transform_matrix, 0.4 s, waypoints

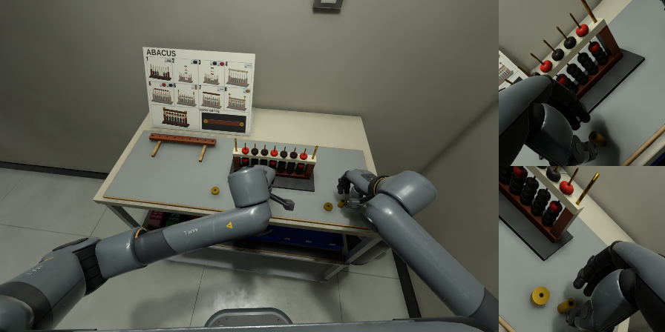R 442 -295 73, 1 0 -100, 100 2 1, 27, tips 17 25 124, 25 68 125, 6 68 125, -13 40 66. L 459 -55 74, 1 0 -100, -95 32 -1, 26, tips 17 -26 123, 25 -68 125, 6 -69 125, -13 -40 66. Camera 125 -2 634, 62 -2 -79, -3 -100 0
right matrix: -0.025 1.000 0.006 0.442 1.000 0.025 0.001 -0.295 0.001 0.006 -1.000 0.073; gripper: 0.027; thumb: 0.017 0.025 0.124; index: 0.025 0.068 0.125; middle: 0.006 0.068 0.125; ring: -0.013 0.040 0.066
left matrix: -0.322 -0.947 0.009 0.459 -0.947 0.322 0.004 -0.055 -0.006 -0.007 -1.000 0.074; gripper: 0.026; thumb: 0.017 -0.026 0.123; index: 0.025 -0.068 0.125; middle: 0.006 -0.069 0.125; ring: -0.013 -0.040 0.066

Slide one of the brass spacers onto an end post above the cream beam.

right matrix: -0.025 1.000 0.006 0.442 1.000 0.025 0.001 -0.295 0.000 0.006 -1.000 0.073; index: 0.026 0.068 0.125
left matrix: -0.321 -0.947 0.008 0.459 -0.947 0.321 0.003 -0.055 -0.005 -0.006 -1.000 0.067; gripper: 0.023; thumb: 0.017 -0.028 0.124; index: 0.025 -0.065 0.125; middle: 0.006 -0.065 0.125
